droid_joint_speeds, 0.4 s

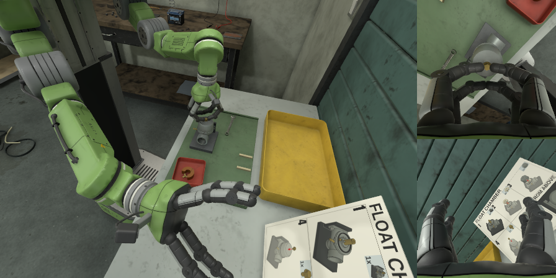R joints 25 -32 93 23 124 -32 36, 671 -357 293, 99 -1 11, 9 -59 -80, 126, tips 18 -74 147, 18 74 147, -18 74 147, -18 -74 147. L joints -23 -30 87 49 129 136 -161, 430 48 119, 0 0 -100, -69 -72 0, 8, tips 18 12 130, 18 -11 130, -18 -7 130, -18 5 130. Torso joints 737. Base. Camera 657 -460 591, -26 64 -72, 90 43 7

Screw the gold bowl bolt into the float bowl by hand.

[0.00, -0.01, 0.00, 0.00, 0.00, 0.00, 0.00, 0.00, 0.000, 0.000, 0.000, 0.000, 0.000, 0.000, 0.000, 0.000, 0.000, 0.000, 0.000, 0.000, 0.00, -0.01, 0.00, 0.02, 0.00, 0.00, -0.13, 1.00, 0.000, 0.000, 0.000, 0.000, 0.000, 0.000, 0.000, 0.000, 0.000, 0.000, 0.000, 0.000, 0.000, 0.000, 0.000, 0.000]
